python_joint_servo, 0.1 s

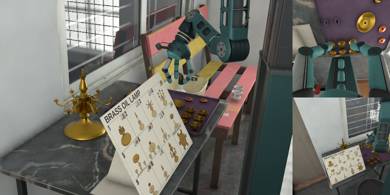R joints 61 -15 122 42 -108 94, 237 -138 189, 0 0 -100, -79 -61 0, 52, tips 0 -34 152, 30 17 152, -30 17 152. Torso joints 803. Base. Camera 201 1290 718, 10 -91 -40, -99 -12 3
arm.servo_j([1.060, -0.260, 2.123, 0.731, -1.886, 1.649])
arm.gripper.move(0.052)
arm.move_thumb(0.000, -0.034, 0.152)
arm.move_index(0.030, 0.017, 0.152)
arm.move_middle(-0.030, 0.017, 0.152)
torso.move(0.803)
base.move(0.000, 0.000, 0.000)

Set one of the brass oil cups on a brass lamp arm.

arm.servo_j([1.065, -0.262, 2.126, 0.733, -1.889, 1.645])
base.move(-0.003, 0.000, 0.008)
